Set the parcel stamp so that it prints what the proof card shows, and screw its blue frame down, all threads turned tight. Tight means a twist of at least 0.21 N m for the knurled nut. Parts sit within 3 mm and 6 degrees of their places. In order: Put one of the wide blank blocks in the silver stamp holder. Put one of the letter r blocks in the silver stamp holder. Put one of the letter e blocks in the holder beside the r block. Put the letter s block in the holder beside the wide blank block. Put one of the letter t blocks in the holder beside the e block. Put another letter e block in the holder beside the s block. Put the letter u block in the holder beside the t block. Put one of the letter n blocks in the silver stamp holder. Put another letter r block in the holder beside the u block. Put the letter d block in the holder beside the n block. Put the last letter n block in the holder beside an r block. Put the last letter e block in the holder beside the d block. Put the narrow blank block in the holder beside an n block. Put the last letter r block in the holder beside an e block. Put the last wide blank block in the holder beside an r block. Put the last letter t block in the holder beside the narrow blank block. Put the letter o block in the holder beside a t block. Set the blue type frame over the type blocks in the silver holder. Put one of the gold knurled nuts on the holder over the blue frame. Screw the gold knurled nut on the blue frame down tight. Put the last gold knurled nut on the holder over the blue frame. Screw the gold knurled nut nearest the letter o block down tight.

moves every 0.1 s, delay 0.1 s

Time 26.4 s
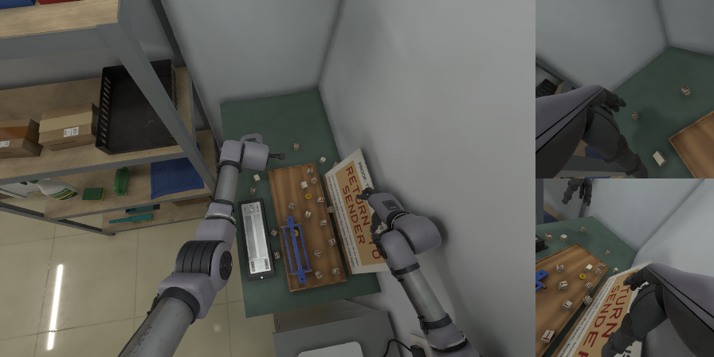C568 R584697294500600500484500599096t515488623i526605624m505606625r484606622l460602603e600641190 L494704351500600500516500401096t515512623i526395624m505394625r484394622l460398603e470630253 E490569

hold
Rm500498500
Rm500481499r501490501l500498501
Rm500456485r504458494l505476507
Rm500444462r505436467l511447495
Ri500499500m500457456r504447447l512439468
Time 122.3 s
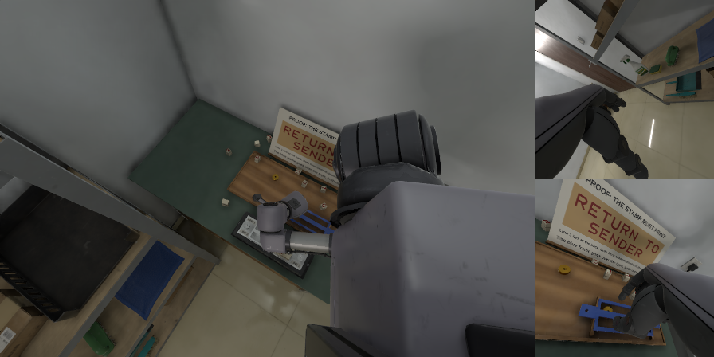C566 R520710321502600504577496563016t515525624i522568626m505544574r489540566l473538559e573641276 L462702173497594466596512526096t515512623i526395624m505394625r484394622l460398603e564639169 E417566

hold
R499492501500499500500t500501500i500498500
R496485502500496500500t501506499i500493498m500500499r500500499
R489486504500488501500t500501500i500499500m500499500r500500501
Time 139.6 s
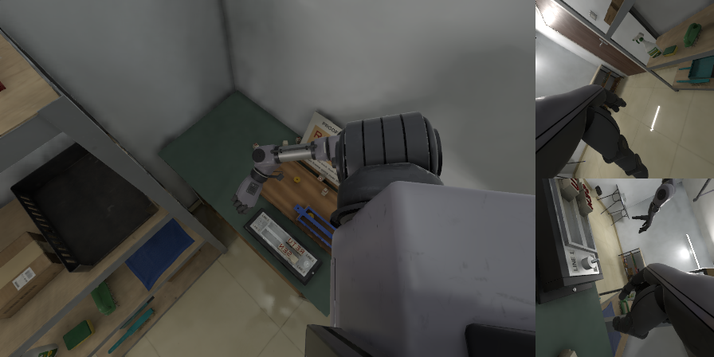C566 R475720324446584492481479404017t515524624i522569626m505544574r489540566l473538560e565634336 L463704172496594466596512525096t515512623i526395624m505394625r484394622l460398603e564642167 E417566

R495495496502506486500
R495495496502508487500
R494494495502510488500
R494494494502513489500
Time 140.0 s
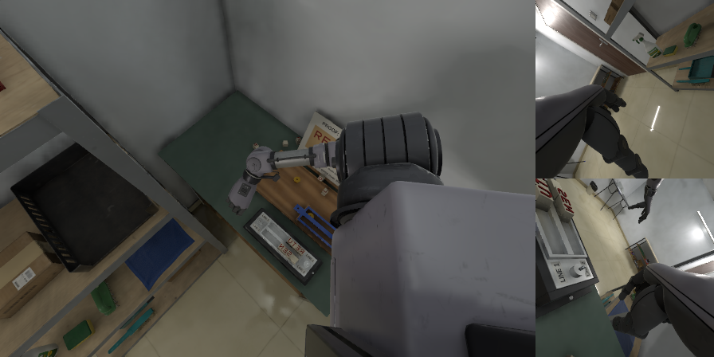C566 R474718322464593499469486406017t515524624i522569626m505544574r489540566l473538560e565636333 L463704172496594466596512525096t515512623i526395624m505394625r484394622l460398603e564642167 E417566

R493494493502515490500
R492493493501517491500
R490492493501518492500
R490491492500520492500
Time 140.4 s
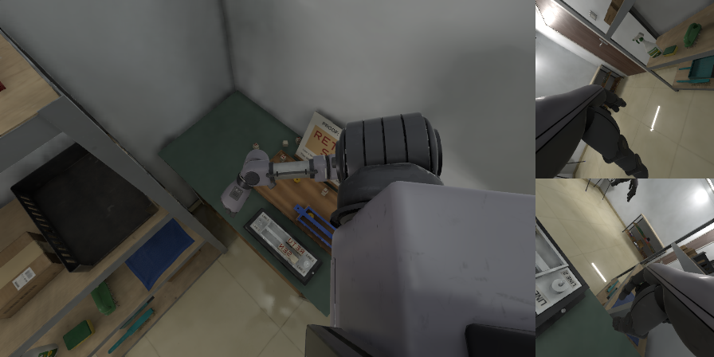C566 R471715320479597507446494416017t515524624i522569626m505544574r489540566l473538560e566640325 L463704172496594466596512525096t515512623i526395624m505394625r484394622l460398603e564642167 E417566

R490490491500522493500
R490488490499524495500
R490487489498526496500
R491487488498528496500
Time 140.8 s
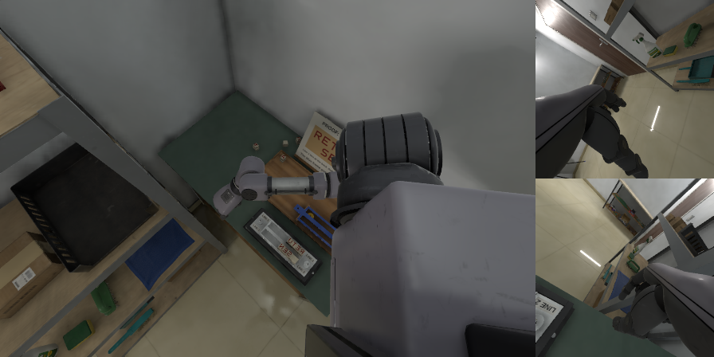C566 R467710316491599511421499439017t515524624i522569626m505544574r489540566l473538560e566645314 L463704172496594466596512525096t515512623i526395624m505394625r484394622l460398603e564642167 E417566

R491486488497528497500
R491484488496530498500
R492484488495530499500
R494485488495528500500
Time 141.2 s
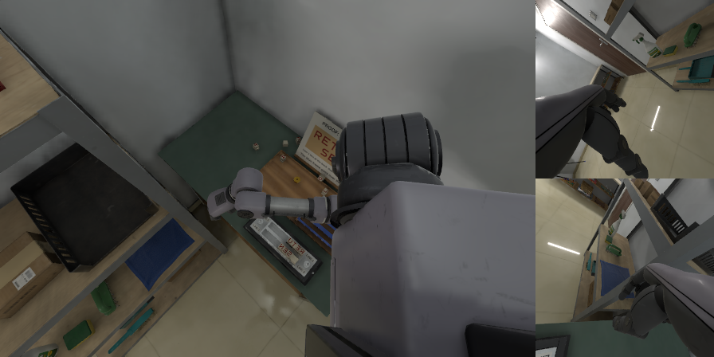C566 R463704311499600507403501477017t515524624i522569626m505544574r489540566l473538560e564649297 L463704172496594466596512525096t515512623i526395624m505394625r484394622l460398603e564642167 E417566

R495486490495525500500
R497489493497519500500
R498493496498511500500
R499498498499505500500
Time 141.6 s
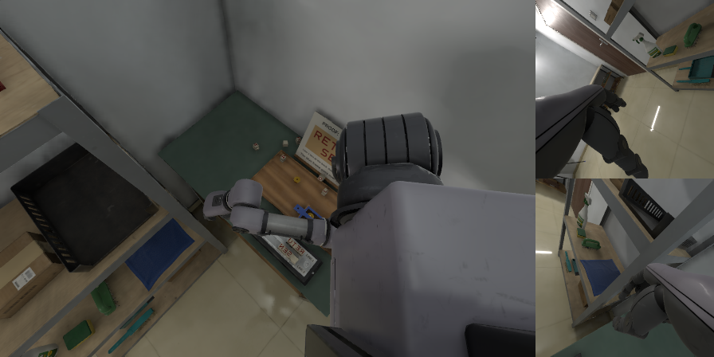C566 R461698306500600500401500511017t515524624i522569626m505544574r489540566l473538560e562649280 L463704172496594466596513525096t515512623i526395624m505394625r484394622l460398603e564642167 E417566

hold
R500500500
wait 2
B501504496
B502512489
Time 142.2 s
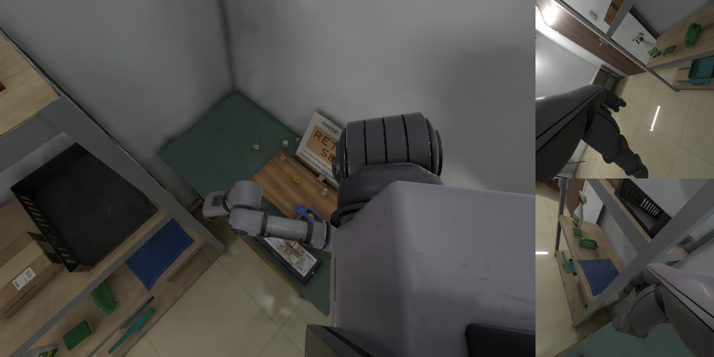C566 R461698306500600500401500513017t515524624i522569626m505544574r489540566l473538560e561649278 L463705172496594466596512525096t515512623i526395624m505394625r484394622l460398603e564642166 E417566

B504521479
B506529471
B509537463
B511546455
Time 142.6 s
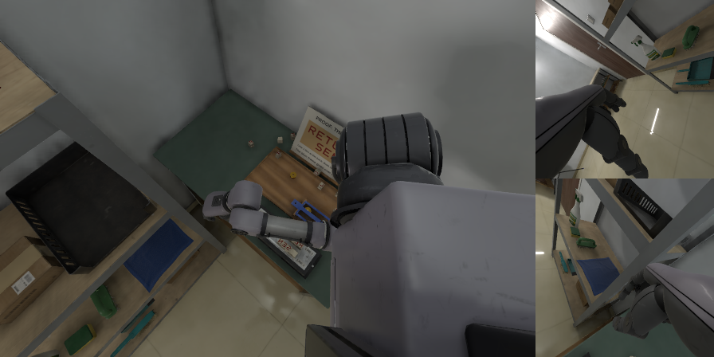C566 R460700302500600500401500513017t515524624i522569626m505544574r489540566l473538560e560651274 L461707168496594466596512525096t515512623i526395624m505394625r484394622l460398603e562644162 E417566

B512552448
B513557443
B515561439
B516564435
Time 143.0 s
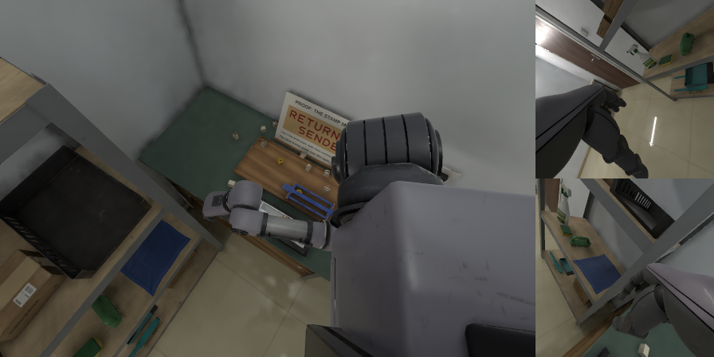C566 R462698301500600500401500513017t515524624i522569626m505544574r489540566l473538560e562649273 L462704167496594466596512524096t515512623i526395624m505394625r484394622l460398603e564642161 E417566

B517567432
B517567432
B518568432
R499500499 B517566434
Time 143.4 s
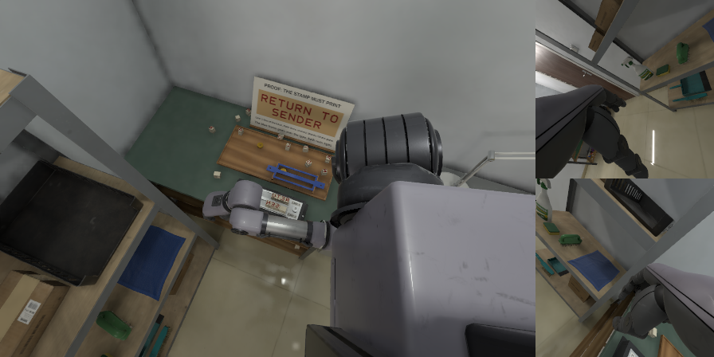C566 R460697298500600500401500516017t515524624i522569626m505544574r489540566l473538560e559649263 L456704164495594466597512521096t515512623i526395624m505394625r484394622l460398603e554641151 E417566

B516563437
B515560439
B514556443
B512549450
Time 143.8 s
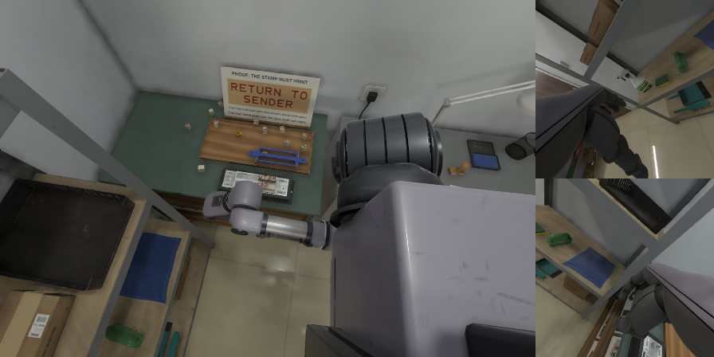C566 R462699302500600500401500514017t515524624i522569626m505544574r489540566l473538560e562650274 L461705168496594466596512523096t515512623i526395624m505394625r484394622l460398603e563642162 E417566

B510544456
B507535465
B506528472
B504518482
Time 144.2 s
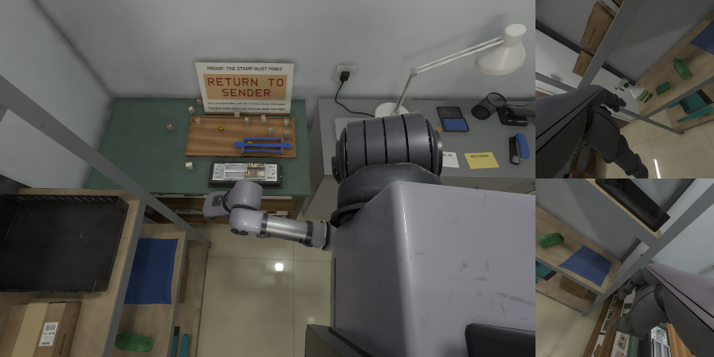C566 R460697302500600500401500513017t515524624i522569626m505544574r489540566l473538560e561648273 L461704168496594466596512524096t515512623i526395624m505394625r484394622l460398603e562641162 E417566

B502509491
hold
hold
hold
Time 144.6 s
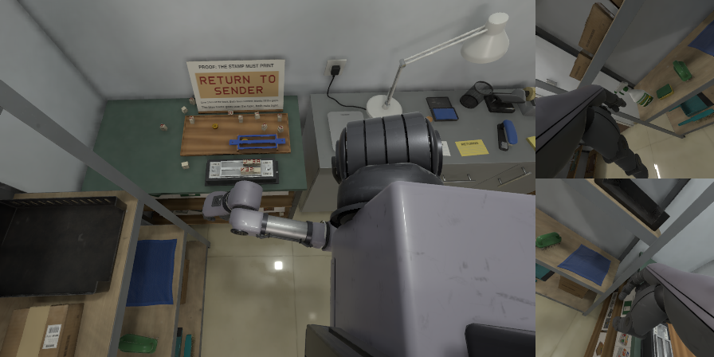C566 R459698305500600500401500511017t515524624i522569626m505544574r489540566l473538560e559649279 L461704171497594466596512526096t515512623i526395624m505394625r484394622l460398603e563642167 E417566

hold
hold
hold
hold
R500502500 L500502500
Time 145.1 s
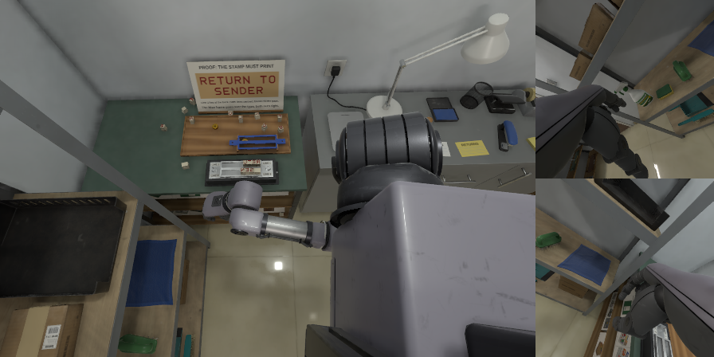C566 R458698305500600500401500512017t515524624i522569626m505544574r489540566l473538560e559649278 L461704171497594466596512526096t515512623i526395624m505394625r484394622l460398603e563642167 E417566

R500505500e500505500 L500505500e500505500
R500508500e500509500 L500508500e500509500
R500511500e500512500 L500511500e500512500
R500514500e500515500 L500514500e500515500
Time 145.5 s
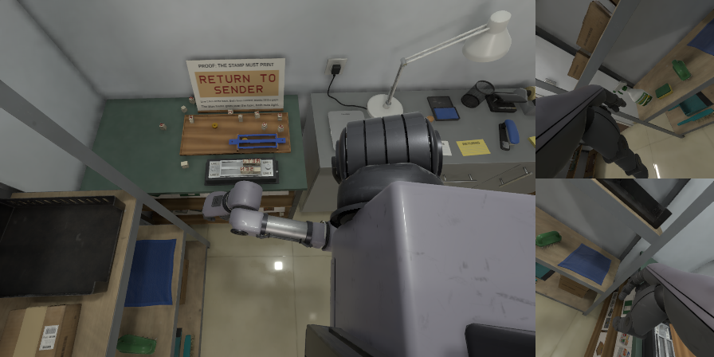C565 R463698303500600500401500511017t515524624i522569626m505544574r489540566l473538560e564649277 L467705169497594466596512526096t515512623i526395624m505394625r484394622l460398603e568641166 E417566

R500517500e500518500 L500517500e500518500
R500520500e500520500 L500520500e500520500
R500522500e500520500 L500522500e500520500
R500526500e500521501 L500526500e499521501
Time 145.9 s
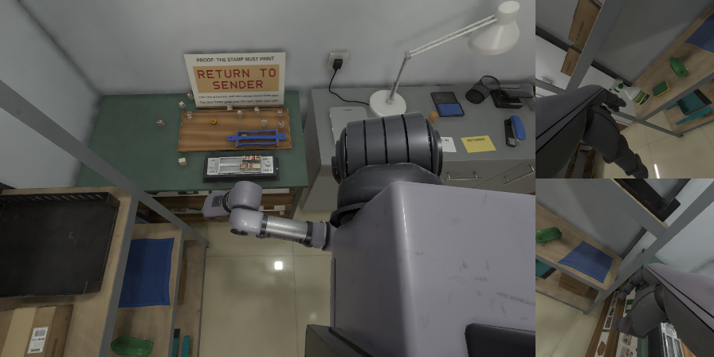C566 R463697303500600500401500511017t515524624i522569626m505544574r489540566l473538560e564646277 L466703169497594466596512526096t515512623i526395624m505394625r484394622l460398603e568639166 E417566

R500525500e500521501 L500525500e499521501
R500520500e500520500 L500520500e500520500
R500520500e500520500 L500520500e500520500
R500519500e500520500 L500519500e500520500
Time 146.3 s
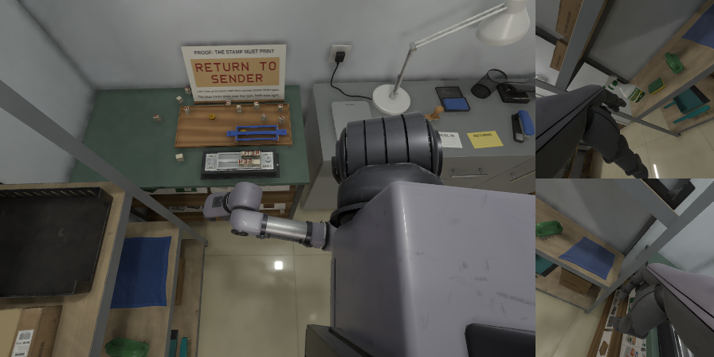C566 R460701303500600500401500511017t515524624i522569626m505544574r489540566l473538560e560649277 L463707169497594466596513526096t515512623i526395624m505394625r484394622l460398603e564642166 E417566

R500520500e500521500 L500520500e500521500
R500519500e500520500 L500519500e500520500
R500521500e500521500 L500522500e500521500
R500522500e500521500 L500522500e500521500
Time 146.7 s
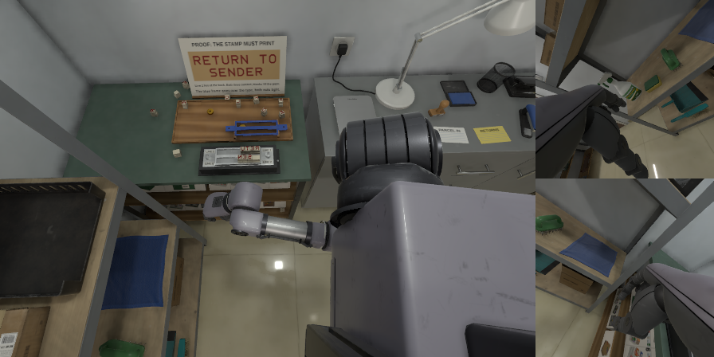C566 R461701302500600500401500512017t515524624i522569626m505544574r489540566l473538560e562651276 L464708169497594466596512526096t515512623i526395624m505394625r484394622l460398603e565644165 E417566

R500522500e500521500 L500521500e500521500
R500518500e500520500 L500518500e500520500
R500520500e500521500 L500521500e500520500
R500521500e500521500 L500521500e500521500
